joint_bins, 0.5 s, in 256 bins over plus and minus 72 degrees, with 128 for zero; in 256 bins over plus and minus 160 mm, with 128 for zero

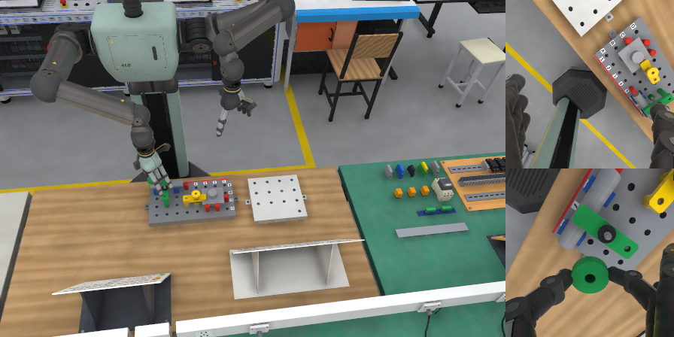R joints 101 6 -111 95 -70 9 138, 488 16 160, 0 0 -100, 77 64 0, 33, tips 0 -26 144, 23 83 143, 0 25 146, -23 78 145. L joints 152 58 -135 127 -82 29 -75, 405 331 353, 0 0 -100, 72 -69 0, 126, tips 0 76 145, 23 -74 147, 0 -74 147, -23 -74 147. Torso joints 791. Base. Camera 1481 222 1379, -63 11 -77, 13 99 4

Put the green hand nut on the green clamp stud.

124 118 127 117 130 128 128 37 128 128 128 128 128 128 128 128 128 128 128 128 128 128 128 128 128 128 128 255 128 128 128 128 128 128 128 128 128 128 128 128 128 128 128 128
